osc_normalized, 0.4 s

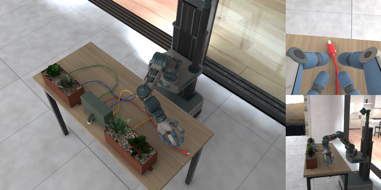R 528 502 64, -7 68 -73, 76 -44 -48, 29, tips 0 -24 157, 24 0 157, 0 24 157, -24 0 157. Camera 1175 915 1415, -43 -45 -78, -72 70 -1

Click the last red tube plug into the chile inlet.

[-0.002, 0.129, -0.087, 0.000, 0.000, 0.000, 0.64, 0.000, 0.000, 0.000, 0.000, 0.000, 0.000, 0.000, 0.000, 0.000, 0.000, 0.000, 0.000]
